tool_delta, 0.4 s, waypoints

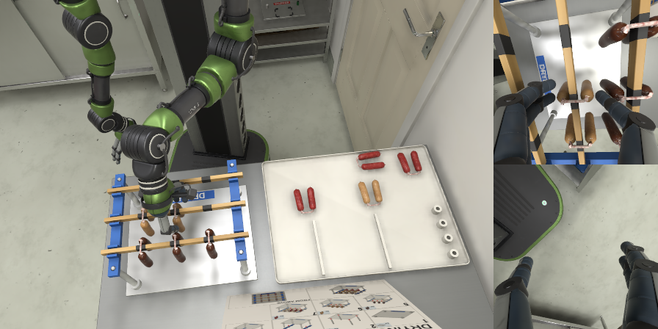R -533 1232 796, -12 99 -12, -69 -17 -70, 126, tips 0 -75 146, 12 74 147, -12 74 147. L -223 847 357, 11 99 6, -10 7 -99, 59, tips 0 38 145, 12 -38 147, -12 -38 147. Base. Camera 1820, -5 87 50, 100 6 0

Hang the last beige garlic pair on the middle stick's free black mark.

R500500500t500500500i500500500m500500500 L547482448502498484499t500500500i500500500m500499500 B500500500
